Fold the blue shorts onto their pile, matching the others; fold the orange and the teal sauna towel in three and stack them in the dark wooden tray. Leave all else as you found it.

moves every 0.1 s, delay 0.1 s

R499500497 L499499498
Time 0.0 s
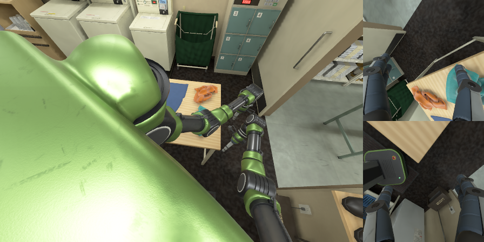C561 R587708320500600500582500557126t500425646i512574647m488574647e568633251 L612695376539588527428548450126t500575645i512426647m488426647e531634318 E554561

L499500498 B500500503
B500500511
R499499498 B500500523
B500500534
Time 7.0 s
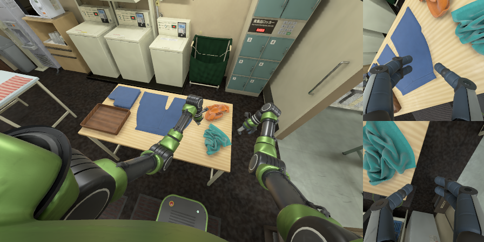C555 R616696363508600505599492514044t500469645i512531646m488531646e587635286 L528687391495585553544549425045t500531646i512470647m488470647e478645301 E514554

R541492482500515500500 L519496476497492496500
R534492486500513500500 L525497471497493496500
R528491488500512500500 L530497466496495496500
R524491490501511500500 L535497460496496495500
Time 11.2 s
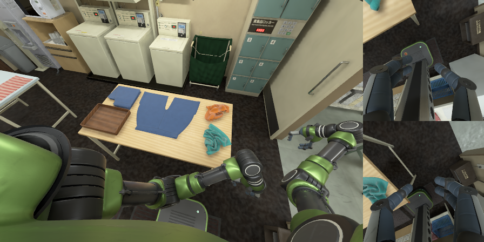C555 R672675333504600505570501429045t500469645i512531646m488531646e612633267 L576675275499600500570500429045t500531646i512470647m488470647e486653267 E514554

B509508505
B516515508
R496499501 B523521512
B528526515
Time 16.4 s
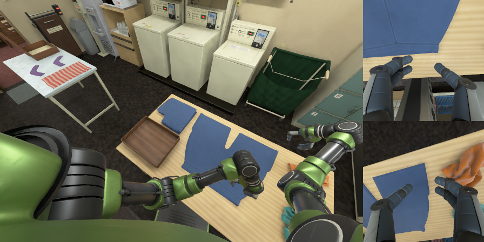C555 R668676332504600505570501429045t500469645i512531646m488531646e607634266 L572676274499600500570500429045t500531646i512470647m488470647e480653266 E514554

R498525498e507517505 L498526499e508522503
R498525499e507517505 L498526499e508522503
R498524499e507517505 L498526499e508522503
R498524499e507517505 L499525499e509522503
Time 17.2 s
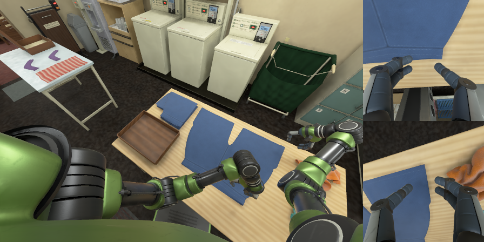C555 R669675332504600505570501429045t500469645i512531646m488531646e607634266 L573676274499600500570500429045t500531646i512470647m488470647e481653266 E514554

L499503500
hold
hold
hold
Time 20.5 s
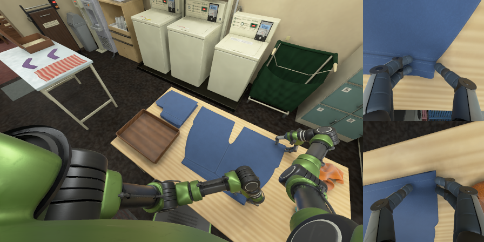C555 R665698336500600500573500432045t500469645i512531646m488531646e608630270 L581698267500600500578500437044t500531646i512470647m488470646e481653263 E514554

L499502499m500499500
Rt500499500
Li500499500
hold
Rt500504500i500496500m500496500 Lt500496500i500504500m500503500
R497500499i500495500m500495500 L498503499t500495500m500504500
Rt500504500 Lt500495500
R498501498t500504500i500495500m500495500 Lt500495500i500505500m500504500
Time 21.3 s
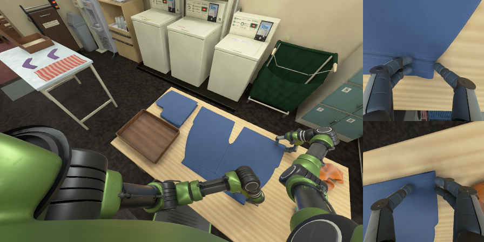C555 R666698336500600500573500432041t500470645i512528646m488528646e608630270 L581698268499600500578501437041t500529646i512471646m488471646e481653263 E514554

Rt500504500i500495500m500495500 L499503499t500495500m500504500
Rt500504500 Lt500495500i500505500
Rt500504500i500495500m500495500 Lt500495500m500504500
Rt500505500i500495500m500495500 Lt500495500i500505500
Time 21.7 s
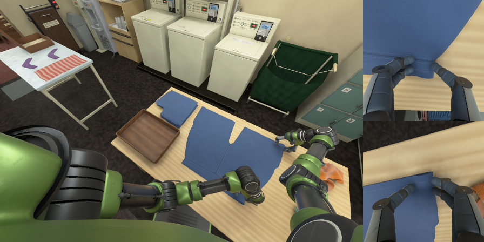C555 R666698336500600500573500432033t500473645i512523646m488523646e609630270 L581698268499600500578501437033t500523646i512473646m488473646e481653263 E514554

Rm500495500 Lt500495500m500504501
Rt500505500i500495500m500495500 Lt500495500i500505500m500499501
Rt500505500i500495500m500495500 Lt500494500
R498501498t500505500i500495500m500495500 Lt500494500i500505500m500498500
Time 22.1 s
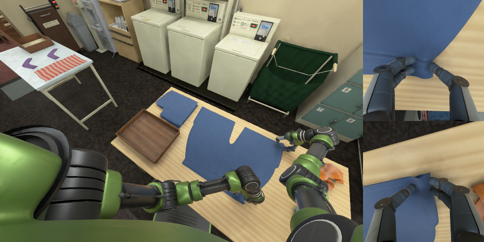C555 R666698336500600500573500432025t500476645i512518646m488518647e609630270 L581698268499600500578501437026t500518646i512476647m488475646e481653263 E514554

Rt500505500i500495500m500495500 Lt500494500i500505500
Rt500505500i500495500m500495500 Lt500494500i500505500
Rt500505500i500495500m500495500 Lt500494500i500501500
Rt500505500i500495500m500495500 Lt500494500
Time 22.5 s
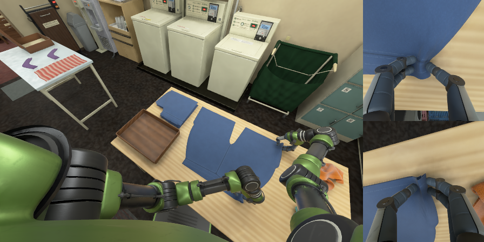C555 R666698336500600500573500432016t500480646i512513647m488513647e609630270 L581698268500600500578501437019t500512646i512477647m488474646e481653263 E514554

Rt500503500i500495500m500495500 Lt500494500
Rt500500499i500495500m500494500 Lt500493500
Rt500499500i500495500m500494500 Lt500498499m500500501
Ri500495500m500494500 Lt500491495i500509498m500507499
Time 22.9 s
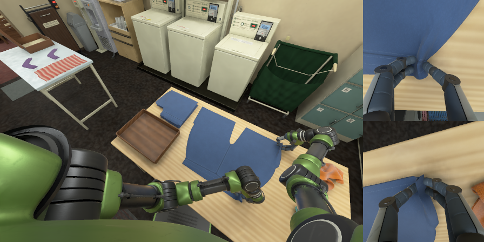C555 R666698336500600500573500432009t500482646i512507647m488508647e609630270 L581698268500600500578501437013t500506646i512477647m488474646e481653263 E514554

Ri500494500m500493499 Lt500484490i500516495m500514496
Rt500505498i500496498m500495497 Lt500479487i500520493m500518494
Rt500514495i500490495m500489494 Lt500484490m500515496
Rt500522490i500485491m500484491 Li500515495
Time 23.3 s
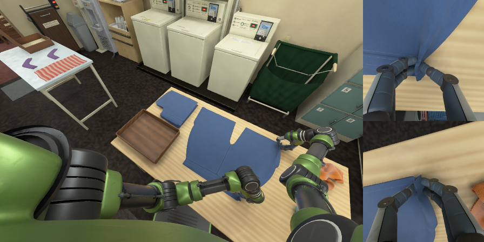C555 R666698336500600500573500432005t500481646i512502647m488504647e609630270 L581698268500600500578501437002t500499643i512481645m488479645e481653263 E514554

Rt500522490i500485491m500483491 Lm500513496
Ri500486492
Lm500513496
hold
R498499498
R497495498 L498499499500500499500
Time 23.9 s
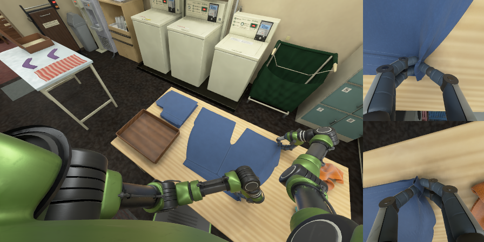C555 R666698336500600500573500432000t500486643i512501645m488501645e608630270 L581698268500600500578500437001t500499642i512481645m488480645e481653263 E514554

R497490499501500499500 L498496499500499498500
R497482500 L497491499500499496500
R496475500502500498500 L497487499500499495500
R495469501502500498500 L496482500500499494500
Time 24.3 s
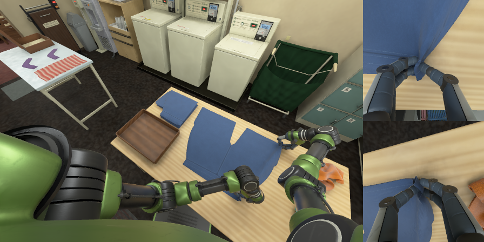C555 R665694336501600501573500432000t500486643i512501645m488501645e607631270 L581696268502600500578498438001t500499642i512481645m488480645e479653263 E514554

R494466502502499497500 L496480501499499494500
R493464503 L494480502499499494500
R491464503502500498500 L493480502500499494500
R489464505502500498500 L492480503500499494500
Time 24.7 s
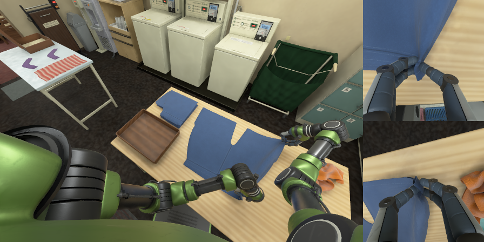C555 R664683337504600503574499433000t500486643i512501645m488501645e605633269 L580689268510600499579492439001t500499642i512481645m488480645e476654263 E514554

R487464506502500497500 L491480503500499494500
R485465507502500497500 L490481504500499494500
R484466508502500497500 L490481505500499493500
R483468509502499498500 L489482506499499494500
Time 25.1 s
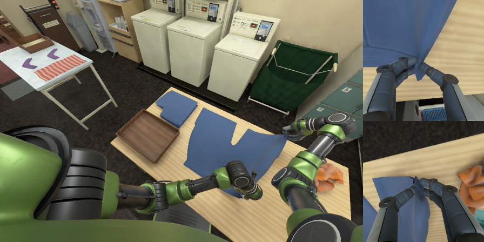C555 R660670340507600505574498432000t500486643i512501645m488501645e603635269 L577682270517599500578486440001t500499642i512481645m488480645e472656263 E514554

R482468510502499498500 L488483506499499494500
R480469511502500498500 L487484506499499494500i500515495
R479470512502500498500 L486484507499499494500
R477472513502500498500 L485485507499499494500
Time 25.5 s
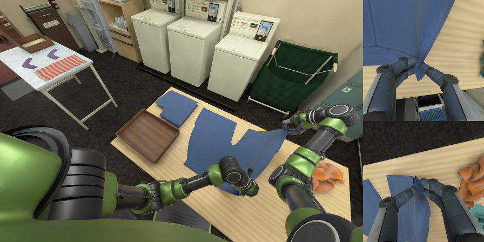C555 R654659344510599508574498433000t500486643i512501645m488501645e601635271 L574676273524597499578479441001t500499642i512482645m488480645e467657263 E514554

R477473514502499497500 L485486508499499494500
R476474514 L484487508499498494500
R475475515502500498500 L484487508499498495500
R474477515502500498500 L483488509499499495500
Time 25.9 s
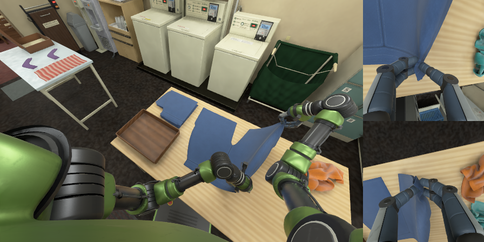C555 R646650349513599510575497433000t500486643i512501645m488501645e598634275 L569671276532595497577473443001t500499642i512482645m488480645e461658262 E514554

R473479516502500497500 L483489509499499495500
R472480517502499497500 L483490510498499495500
R471481518502499498500 L482491510498499495500
R470483518502500498500 L482492510498499495500
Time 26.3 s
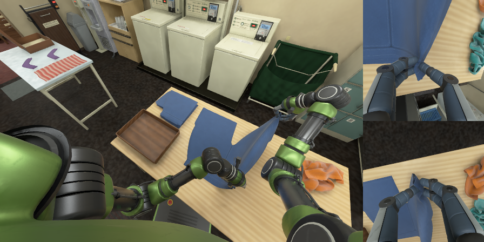C555 R638642356516598512575496434000t500486643i512501645m488501645e595634279 L564666279537593496576467444001t500499642i512482645m488481645e456658261 E514554

R470485518502500498500 L482493510498499495500
R469487518502500497500 L482494510498499495500
R469488518502499497500 L481495510498499495500
R469490519502499498500 L481497510498499495500
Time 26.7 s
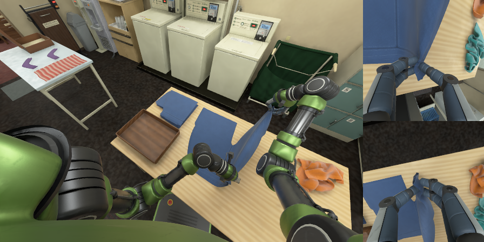C555 R628637362519597514575495434000t500486643i512501645m488501645e591633283 L558664283543590494575461446001t500499642i512482645m488481645e451659259 E514554

R469492519502499498500 L481498511497499495500
R468493520502500498500 L481498511497499496500
R467494520503500497500 L481499511497499496500
R467496520 L481500511497499496500i500515495
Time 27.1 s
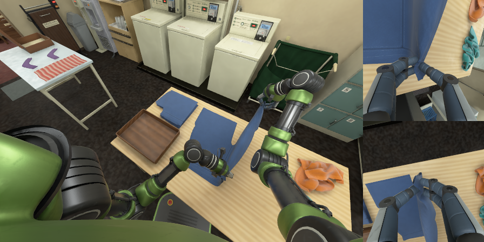C555 R617635370521596516575495434000t500486643i512501645m488501645e586632287 L552662288548587491573455448000t500499642i512482645m488481645e446659256 E514554

R468499519502499497500 L481501511498499496500
R468501520502499498500 L481502510498499497500
R469502519502499497500 L482503510498499497500
R471502518 L483503509498500498500
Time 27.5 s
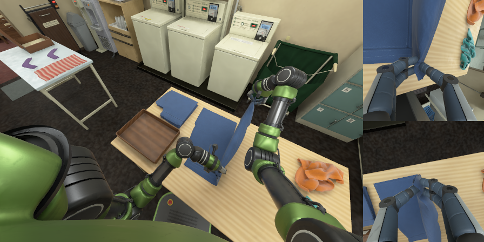C555 R607634378524595519575494435000t500486643i512501645m488501645e580632290 L546663292552585489571450451000t500499642i512482645m488481645e443659253 E514554

R474503515502500498500 L485503508498500498500
R480503511 L489503506498500499500
R485503507502500499500 L492503504
R491502504
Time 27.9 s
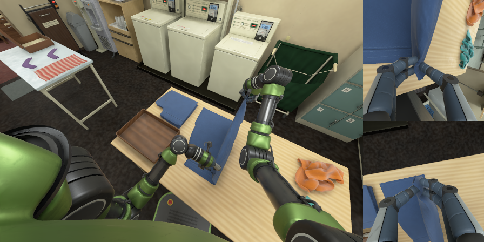C555 R599635383526594520575493435000t500486643i512501645m488501645e575631292 L542663295554583487570447452000t500499642i512482645m488481645e442658251 E514554

L497501500
L498501499500500499500
hold
hold
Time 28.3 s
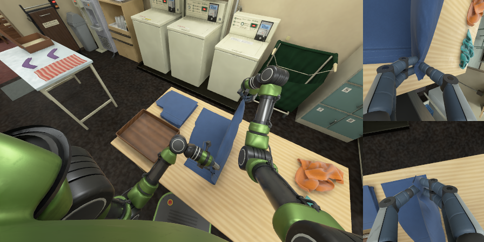C555 R597636384526594521575493435000t500486643i512501645m488501645e574632292 L542664295554583487570447452000t500499642i512482645m488481645e442658251 E514554

hold
hold
hold
hold
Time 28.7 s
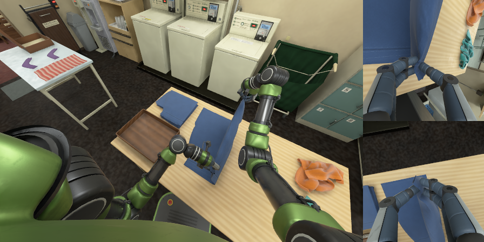C555 R597636384526594521575494435000t500486643i512501645m488501645e574632292 L542664295554583487570447452000t500499642i512482645m488481645e442658251 E514554

hold
hold
hold
hold
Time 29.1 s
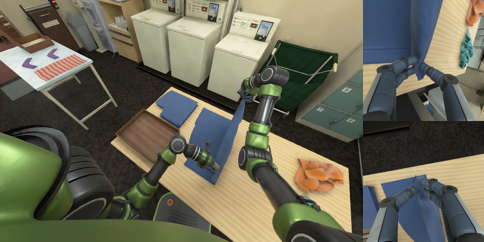C555 R598636384526594521575494435000t500486643i512501645m488501645e574632292 L542664295554583487570447453000t500499642i512482645m488481645e442658251 E514554

hold
hold
hold
hold
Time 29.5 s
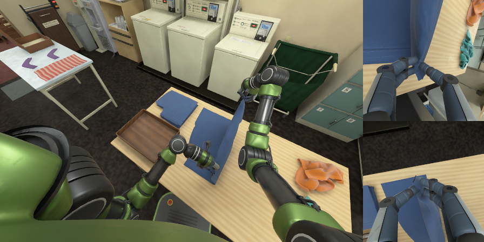C555 R598636384526594521575494435000t500486643i512501645m488501645e574632292 L542664295554583487570447453000t500499642i512482645m488481645e442658251 E514554

hold
hold
hold
R494501502 L496501501
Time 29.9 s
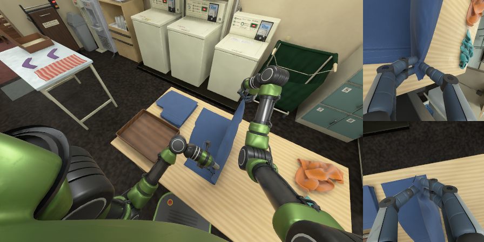C555 R598636384526594521575494435000t500486643i512501645m488501645e574632292 L542664295554583487570447453000t500499642i512482645m488481645e442658251 E514554

R488503506501500499500 L493502503
R480506511501499498500 L489505505499500501500
R474509515501499498500 L485507507
R469513519502499497500 L483509509499500501500
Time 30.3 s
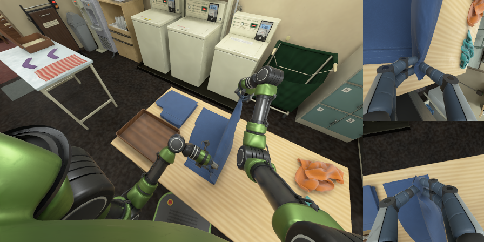C555 R593637387527594522576493435000t500486643i512501645m488501645e572632293 L539665297554583486570447453000t500499642i512482645m488481645e442658250 E514554

R466516521503499497500 L481510511498500501500
R464521522503499497500 L481512511
R464523522503499497500 L481514511498501501500
R465527521503500496500 L482516510498501501500
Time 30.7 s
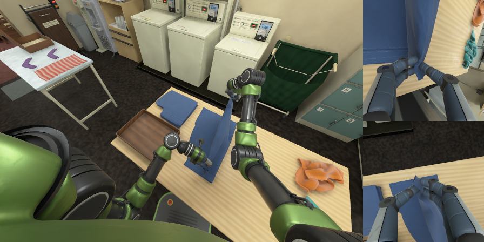C555 R582644395530592524576492436000t500486643i512500645m488501645e566632294 L534668301553583485571446454000t500499642i512482645m488481645e442658249 E514554

R467529520503500496500 L483517510497501502500
R468532519503499497500 L484517509497501502500
R470533518503499497500 L485518509497501502500
R473536516503499497500 L486519508497501502500
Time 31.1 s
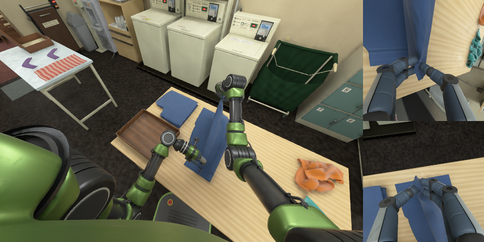C555 R571654402534590527576490436000t500486643i512500645m488501645e560632294 L528674305551584481571446455000t500499642i512482645m488481645e444658249 E514554

R475538515503499497500 L487520507497501502500
R478540513502499497500 L488521506497501502500
R479541512 L489522506497501503500m500512496
R482543510 L491523505497502503500
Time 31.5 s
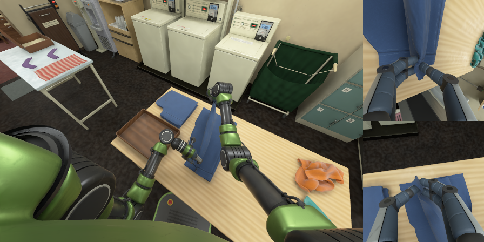C555 R563668408537588529576489436000t500486643i512500645m488501645e555632294 L524681307549584478572446456000t500499642i512482645m488481645e445658250 E514554

R484543508500500499500 L493523504497502503500
R488541506 L494522502497502502500
R491536504500499499500 L495519501497501502500
R494528502500499499500 L496515500
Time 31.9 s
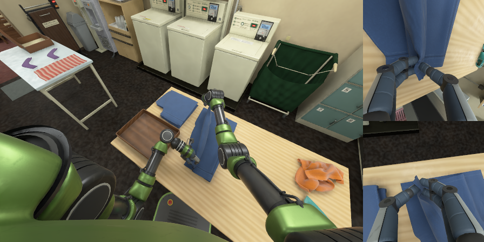C555 R559683411538588528576488436000t500486643i512500645m488501645e553630296 L522688309546585473573447457000t500499642i512482646m488481645e446659252 E514554

R496520500 L498512500498501501500i500516495
R498512499
hold
Lt500484491
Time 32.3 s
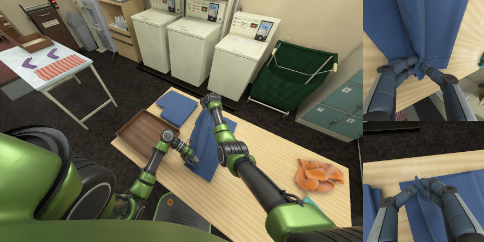C555 R558690412538588528577487437000t500486643i512500645m488501645e552628298 L522692310545585471573447457000t500499642i512482646m488481645e447659253 E514554

R499499498
hold
R499498498 Lt500484490m500513496
R502495497 L500499497
R505491495 L502496496501500500500
R510485491500500501500 L505493494i500517494
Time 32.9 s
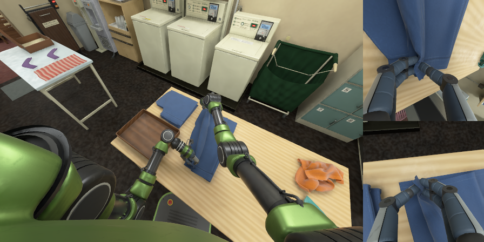C555 R558690412538588529577487437000t500486643i512500645m488501645e552629297 L522692310545585471573447457000t500498643i512481646m488481645e447659253 E514554

R514480488 L508490492
R519474486499501502500 L510487490501500499500
R522471484499501502500 L512485490
R524468483 L513484489502500499500
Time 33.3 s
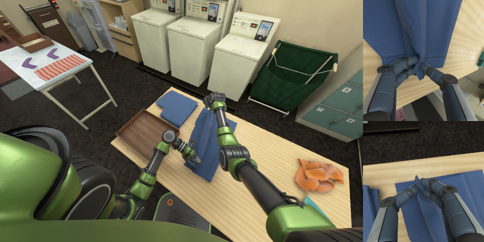C555 R562684409537588528577488437000t500486643i512500645m488501645e554632294 L524689308545585472573447457000t500498643i512481646m488481645e446659252 E514554

R524468481499500502500 L513484489
R525467481499500502500 L513484489502499498500
R525468481499500502500 L513484489
R525468481499500502500 L513484489502499498500
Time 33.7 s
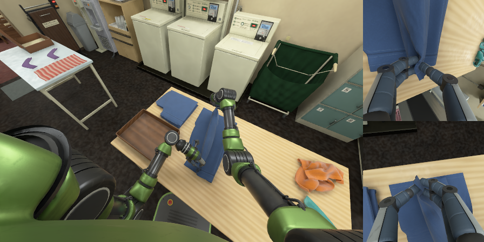C555 R571673403535590528577490437000t500486643i512501645m488501645e558636290 L529683304546585474573447456000t500498643i512482646m488481645e445659252 E514554

R525468481 L513485489502499498500
R525469480498501501500 L513485489502500498500
R525470480498501501500 L513485489502500498500
R525470481498501502500 L513485488503499498500
